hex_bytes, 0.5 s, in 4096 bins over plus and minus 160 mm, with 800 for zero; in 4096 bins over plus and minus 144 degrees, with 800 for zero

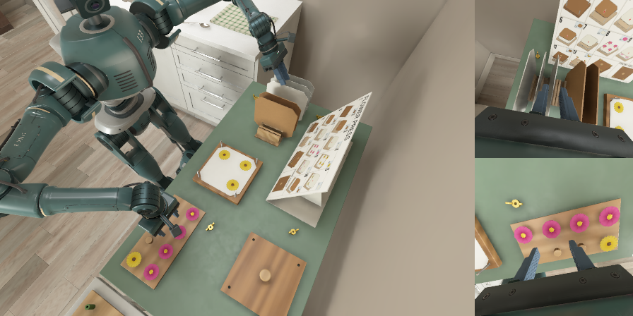R -223 748 219, 0 100 0, -50 1 -86, 58. L 173 630 736, 49 82 -29, -51 0 -86, 22. Base. Camera 1680, -1 85 52, 100 1 0

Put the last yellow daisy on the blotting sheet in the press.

61CD198A1800800800792800800800800800800CCB800800800
